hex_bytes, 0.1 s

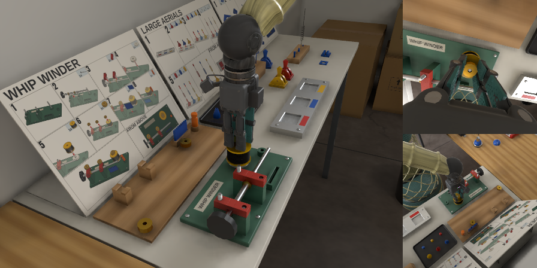R 62 446 662, -1 100 0, 53 1 85, 25. Camera 537, -3 55 84, 100 5 0

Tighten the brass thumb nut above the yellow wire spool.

8008008007FE804AAFFFF
